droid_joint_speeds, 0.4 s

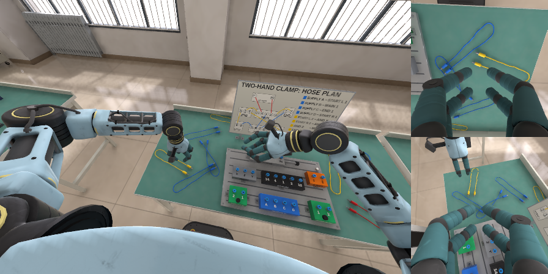R joints 20 50 -25 128 80 -72 63, 412 -92 344, 18 69 -70, 97 -25 0, 10, tips 19 -14 131, 19 12 130, -19 12 130, -19 -13 130. L joints 78 51 -102 114 74 -74 -23, 405 179 204, 0 0 -100, -3 100 0, 22, tips 19 19 131, 19 -19 131, -19 -19 131, -19 19 131. Torso joints 887. Base. Camera 126 13 766, 58 11 -81, 18 -98 0

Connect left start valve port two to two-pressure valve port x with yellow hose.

[0.00, 0.00, 0.00, 0.00, 0.00, 0.00, 0.00, 0.88, 0.000, 0.000, 0.000, 0.000, 0.000, 0.000, 0.000, 0.000, 0.000, 0.000, 0.000, 0.000, -0.14, -0.20, -0.17, -0.32, -0.10, 0.28, -1.59, 0.80, 0.000, 0.000, 0.000, 0.000, 0.000, 0.000, 0.000, 0.000, 0.000, 0.000, 0.000, 0.000, 0.000, 0.000, 0.000, 0.000]
